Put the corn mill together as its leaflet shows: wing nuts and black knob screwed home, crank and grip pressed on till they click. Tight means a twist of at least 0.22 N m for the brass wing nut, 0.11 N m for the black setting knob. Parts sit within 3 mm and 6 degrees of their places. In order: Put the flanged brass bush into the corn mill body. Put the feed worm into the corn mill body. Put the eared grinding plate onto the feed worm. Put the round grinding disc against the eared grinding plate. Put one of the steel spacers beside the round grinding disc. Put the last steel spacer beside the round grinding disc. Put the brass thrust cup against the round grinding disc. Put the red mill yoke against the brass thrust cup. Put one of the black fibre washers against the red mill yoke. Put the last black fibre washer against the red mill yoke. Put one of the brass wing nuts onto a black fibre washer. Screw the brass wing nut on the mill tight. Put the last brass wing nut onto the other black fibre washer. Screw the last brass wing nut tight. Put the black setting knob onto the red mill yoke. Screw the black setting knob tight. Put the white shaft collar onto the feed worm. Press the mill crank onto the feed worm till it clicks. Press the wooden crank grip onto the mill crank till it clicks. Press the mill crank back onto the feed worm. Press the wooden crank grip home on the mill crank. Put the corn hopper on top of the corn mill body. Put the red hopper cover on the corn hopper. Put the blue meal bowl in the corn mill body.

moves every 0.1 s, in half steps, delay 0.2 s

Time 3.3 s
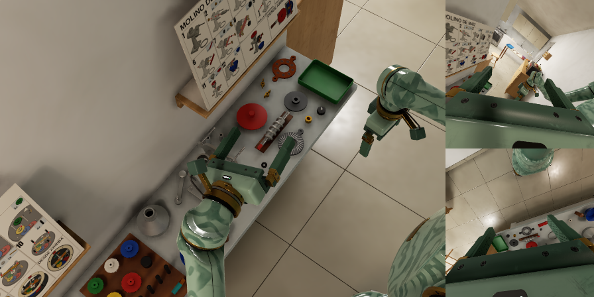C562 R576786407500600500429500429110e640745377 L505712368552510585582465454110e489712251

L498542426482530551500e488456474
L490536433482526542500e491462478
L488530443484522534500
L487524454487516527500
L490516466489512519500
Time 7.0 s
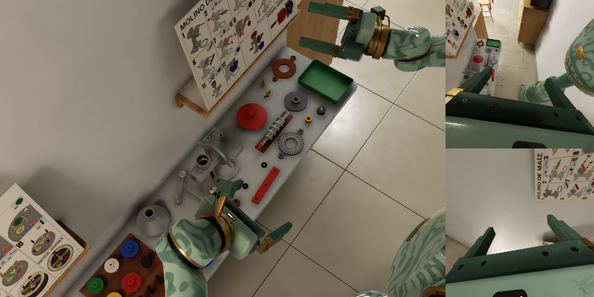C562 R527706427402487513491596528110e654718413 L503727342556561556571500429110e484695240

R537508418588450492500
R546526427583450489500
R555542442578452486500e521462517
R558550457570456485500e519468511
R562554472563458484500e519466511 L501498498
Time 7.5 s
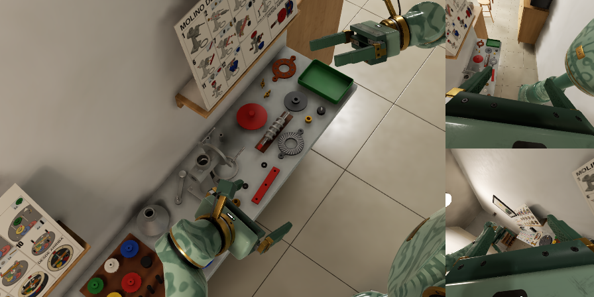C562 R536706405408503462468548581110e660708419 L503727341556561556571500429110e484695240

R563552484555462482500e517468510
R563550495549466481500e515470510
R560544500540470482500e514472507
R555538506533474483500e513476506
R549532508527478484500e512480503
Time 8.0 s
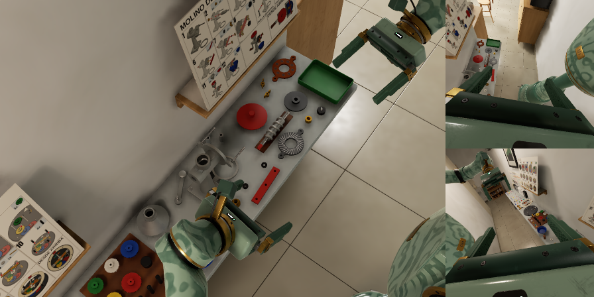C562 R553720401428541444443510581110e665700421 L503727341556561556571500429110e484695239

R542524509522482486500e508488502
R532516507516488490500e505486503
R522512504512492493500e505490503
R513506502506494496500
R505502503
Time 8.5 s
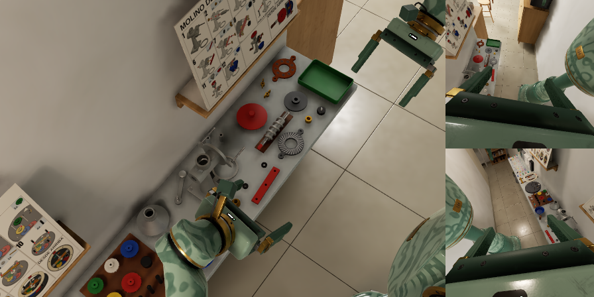C562 R563727403442559444431501572110e667696421 L503727341556561556571500429110e484695239

R502500501
hold
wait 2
R500500500500500500460 L500500500500500500460
R500500500500500500460 L500500500500500500460
R500498500500500500460 L500500500500500500460
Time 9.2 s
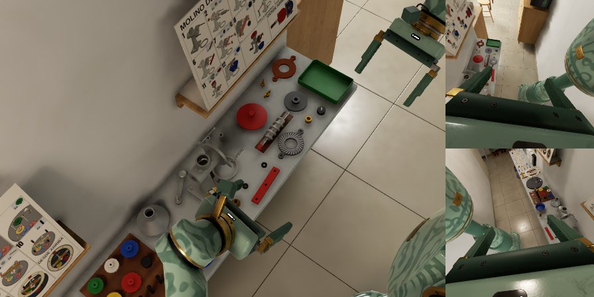C562 R565728403444561444429500571110e667696422 L503727341556561556571500429110e484695239

R501498498 L501498498500500500470
hold
hold
R500500500500500500460 L502500501
R500500500500500500470
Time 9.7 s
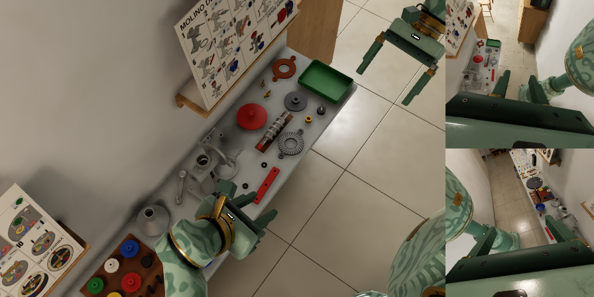C562 R565728403444561444429500571086e667696422 L503727341556561556571500429039e484695239

L500500500
hold
hold
hold
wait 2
R500504500 L500504500
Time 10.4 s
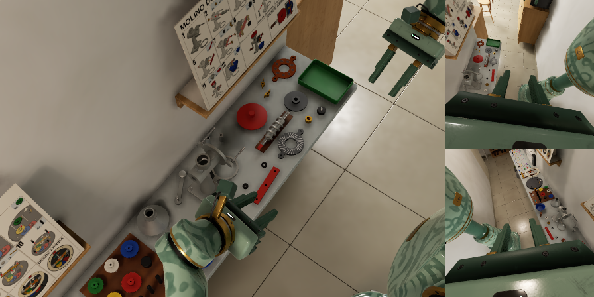C562 R565728403444561444429500571040e667696422 L503727341556561556571500429039e484695240

R500514500e500514500 L500512500e502518501
R501524498e500528500 L501524498e502532501
R501532498e500538500 L503532499e500538500
R500538500e500542500 L500538500e499542502
R500546500e500546500 L500548500e502548501
R500554500e499550497 L500556500e502550501
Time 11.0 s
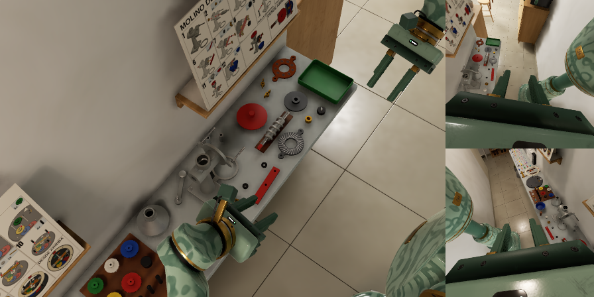C562 R565734403444561444429500571040e667703422 L503733341556561556571500429039e484703240

R500550500e501546498 L500550500e502546501
R501542498e500542500 L501542498e500542500
R501544498e500542500 L501542498e500544500
R501542498e500544500 L503542499e499544502
R500540500e500542500 L502540501e499542502
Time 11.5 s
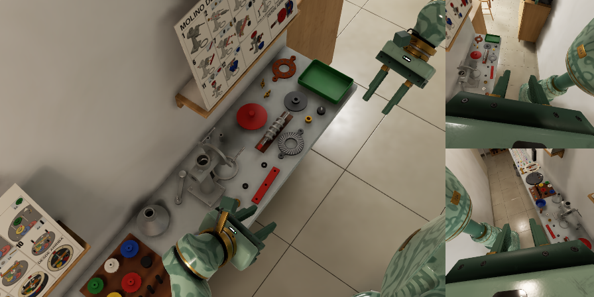C562 R565747403444561444429500571040e667716421 L503746341556561556571500429039e484715240

R502542501e500544500 L500542500e499542502
R500544500e500544500 L500544500e500544500
R500542500e500542500 L500540500e500542500
R500538500e500540500 L501538498e500540500
R501536498e500540500 L501538498e500540500
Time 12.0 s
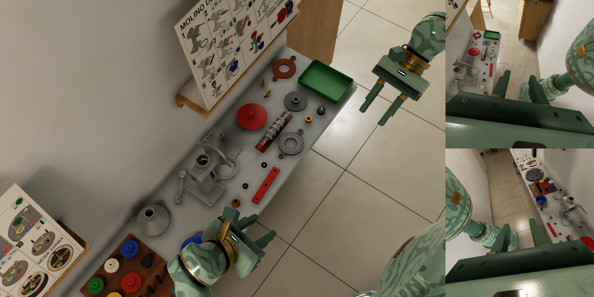C562 R565759403444561444429500571040e667727421 L503758341556561556571500429039e484727240

R501538498e500540500 L500540500e499540502
R500540500e500540500 L500538500e499540502
R500536500e499538502 L500534500e497538501
R500538500e499540502 L501540498e498542499
R500542500e500544500 L501544498e500544500
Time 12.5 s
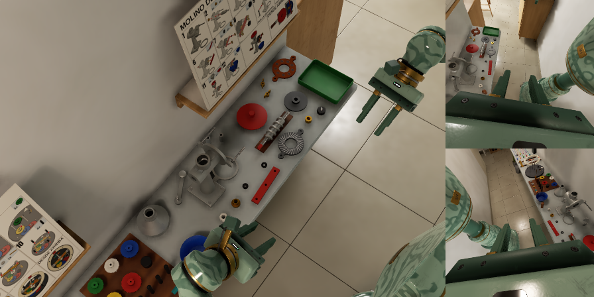C562 R565770403444561444429500571040e667738421 L503769341556561556571500429039e484738240

R500540500e500542500 L500540500e499542502
R501540498e500540500 L500538500e497540501
R503540499e501540503 L500540500e497540501
R502540501e501542503 L501542498e497544501
R500536500e499542502 L501536498e497542501
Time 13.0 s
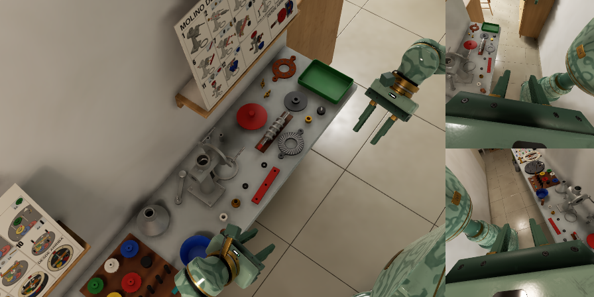C562 R565780403444561444429500571040e667747422 L503779341556561556571500429039e484747240

R500528500e499536502 L503528499e497536501
R501518498e499524502 L502518501e497524501
R501508498e500512500 L500508500e499512502
hold
hold
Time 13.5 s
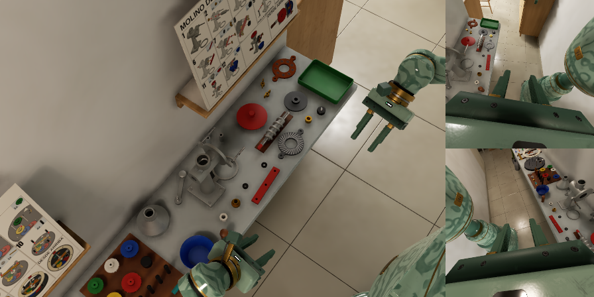C562 R565788403444561444429500571040e667757422 L503787342556561556571500429039e483757240

hold
hold
R500502500 L500502500
R500508500e500506500 L501508498e500506500
R500516500e499516502 L501516498e500516500
R500526500e499526502 L500526500e497528501
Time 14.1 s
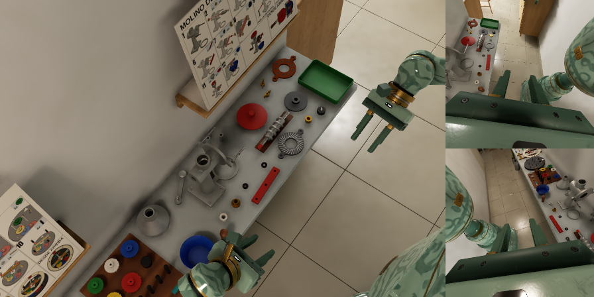C562 R565789403444561444429500571040e667758422 L503788342556561556571500429039e484757240

R500534500e501536503 L500534500e497536501
R500542500e501542503 L500542500e497542501
R500550500e499546502 L500550500e497546501
R500554500e500548500 L500554500e499548502
R500548500501500498500e499544502 L501550498e497544501
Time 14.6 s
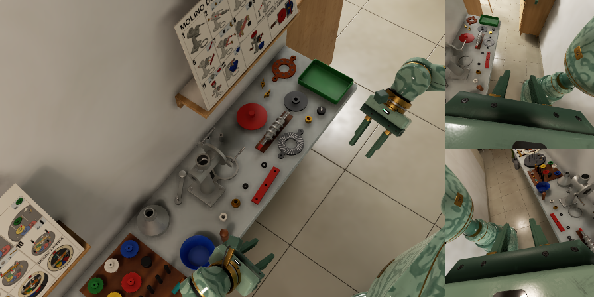C562 R565797403444561444429500571040e667765423 L503796341556561556571500429039e483765239

R501546498e501544503 L502546501e497542501
R503546499e501542503 L500544500e497542501
R500542500e501540503 L500540500e497540501
R500538500e500538504 L501538498e496538500
R500540500e500540504 L501540498498500499500e496540500
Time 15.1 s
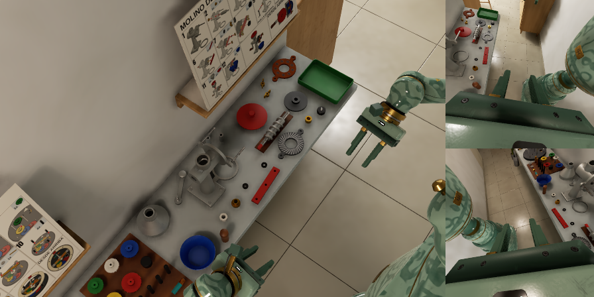C562 R565810403445562444429501571040e667777423 L503809342556561556571500429039e483777240

R500544500e501542503 L500544500e495542502
R500540500e501540503 L500540500e496540500
R501540498e501538503 L500540500e496540500
R501540498e500538504 L501540498e496538500
R500542500e500540504 L500542500e496538500
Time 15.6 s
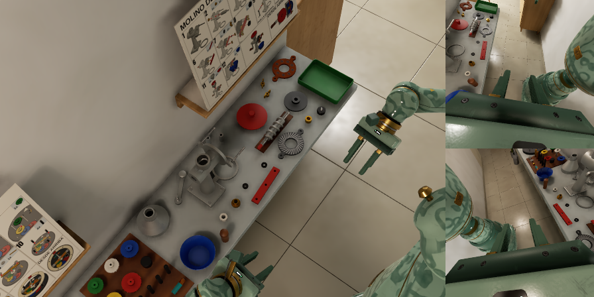C562 R565821403445562444429501571040e667788424 L503820342556561555571499429039e481787240

R500538500e500538504 L500538500e496536500
R500538500e500536504 L500538500e496536500
R501540498e502536505 L501540498e496536500
R501542498e502536505 L501542498e496538500
R500542500e502538505 L500542500e496538500
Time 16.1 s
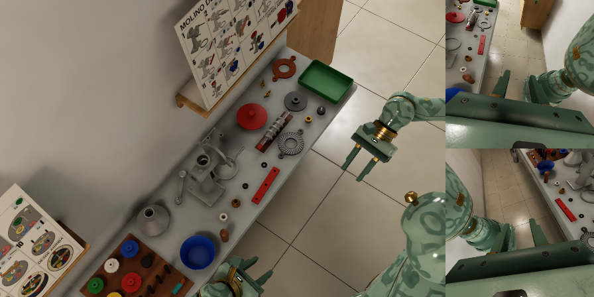C562 R565832403445562444429501571040e667798425 L503831342556561555571499429039e480798239

R500538500e500536504 L500538500e494536499
R500536500e502534505 L500536500e494534499
R503538499e502534505 L503538499e494534499
R501536498e502534505 L503534499e494532499
R501526498e501530507 L501526498e495528497
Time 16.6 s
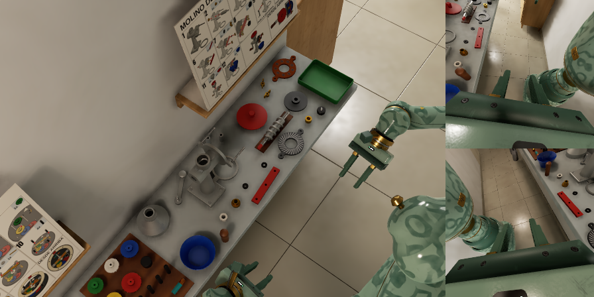C562 R565844403445562444429501571040e668810427 L503843342556561555571499429039e479809239

R500514500e502520505 L500516500502500501500e496520498
Re501510503
hold
L501500498
R501502498
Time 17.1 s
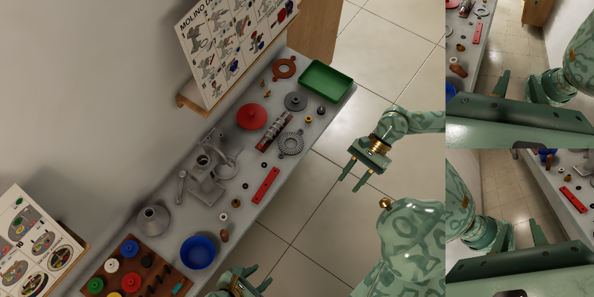C562 R565849403445562444429501571040e668814428 L503848342556561556571500429039e478813239

hold
hold
B502500501
B505499502
B509498503
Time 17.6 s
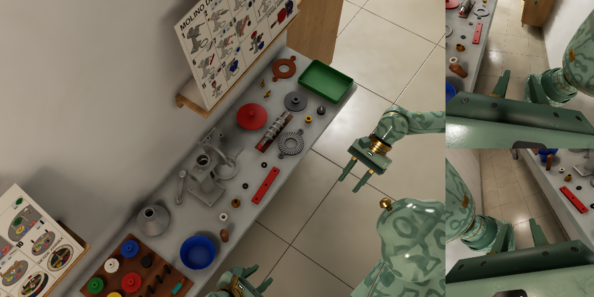C562 R565849403445562444429501571040e668814428 L503848341556561556571500429039e478813239

B513498505
B516498507
B520497508
B523496509
B525496510
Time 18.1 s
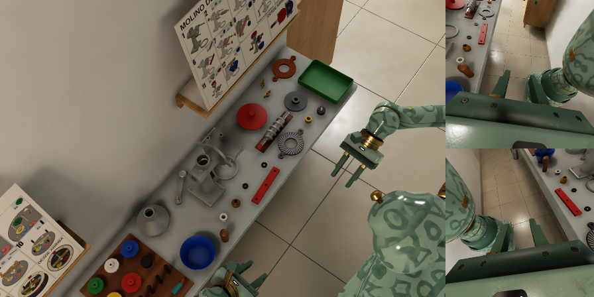C562 R558849408446562443428501569040e661814436 L498848345555561557572500431039e475813243

B528496511
B530496512
B530496512
B530495512
B530495512
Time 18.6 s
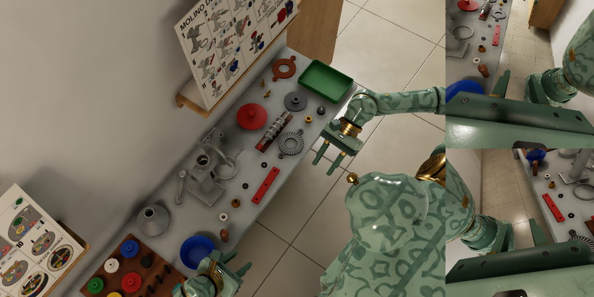C562 R545849419448562441425501566040e646814450 L487848354553561559575500434039e468813249

B529496512
B529496511
B527496510
B524496509
B521497509
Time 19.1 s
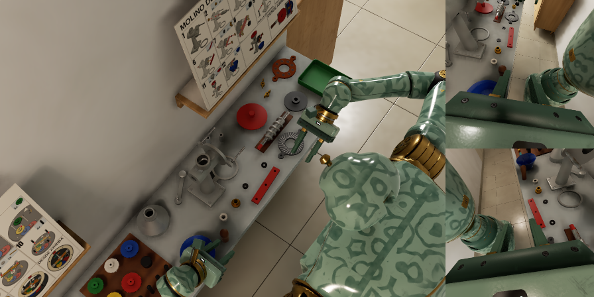C562 R531849429451562439422501563040e631814465 L476848361550561561578500437039e461813257

B518497507
B514498505
B510498504
B506499503
hold
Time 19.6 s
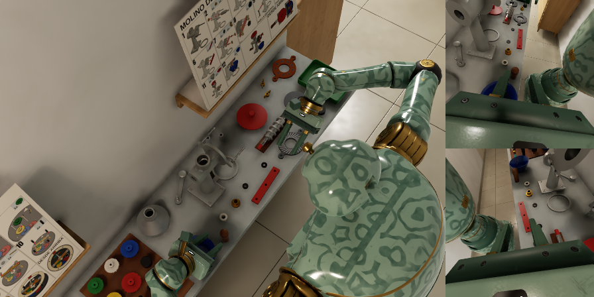C562 R523849435453562437421501561040e622814473 L469848366549561562579499439039e457813261

hold
hold
hold
hold
R499500497
R488508488499504502500
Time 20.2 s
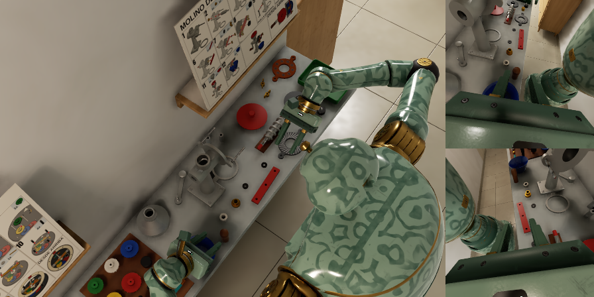C562 R522849435453562437421501561040e621814473 L469848366548561562579500439039e457813261

R471518477496508503500
R452532461496514505500
R437542447493520505492
R429546439491522509500
R428548438491524509494
